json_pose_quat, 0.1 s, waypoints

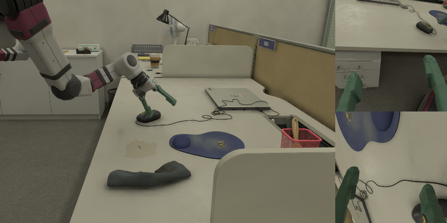R 530 -282 87, 43 -42 -80, -25 80 -55, 100. L 494 308 173, 49 -71 -50, -63 -69 36, 100. Camera -264 -992 435, 72 62 -32, 65 -76 2
{"right": {"position": [0.530, -0.282, 0.087], "rotation": [0.180, -0.184, 0.931, -0.260], "gripper": 0.100}, "left": {"position": [0.494, 0.308, 0.173], "rotation": [0.320, 0.836, -0.228, 0.383], "gripper": 0.100}}

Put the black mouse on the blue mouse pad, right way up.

{"right": {"position": [0.542, -0.219, 0.087], "rotation": [0.211, -0.062, 0.969, -0.117]}}
